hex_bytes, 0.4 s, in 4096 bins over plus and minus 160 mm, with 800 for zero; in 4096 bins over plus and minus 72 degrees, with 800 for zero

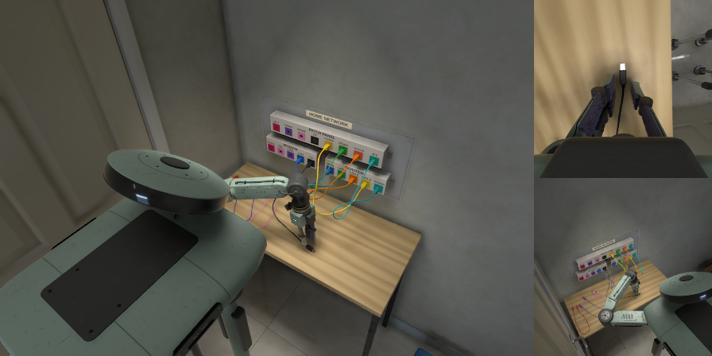R 90 1067 882, 13 98 -14, -73 0 -68, 25. Base. Camera 1123, -4 65 76, 100 6 0

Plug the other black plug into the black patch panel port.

7F380084080881D7E5CCC800800800
